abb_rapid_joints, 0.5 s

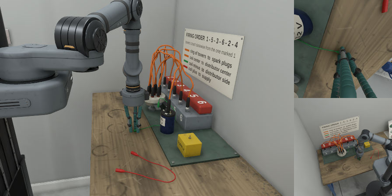R joints 15 -69 65 114 55 -3 23, 407 219 18, 5 1 -100, -37 -93 -3, 24. Torso joints 941. Base. Camera 237 -613 515, 24 90 -37, 97 -25 3
MoveAbsJ [14.6,-69.2,65.4,113.8,55.1,-2.5,22.6], vmax, fine, tool0;
g_MoveTo 23.5;
Set_torso [940.7];
Set_base [0.0,0.0,0.0];

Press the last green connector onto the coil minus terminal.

MoveAbsJ [14.5,-69.5,65.4,114.1,55.5,-3.2,23.0], vmax, fine, tool0;
g_MoveTo 7.5;
Set_base [0.0,-0.1,0.0];
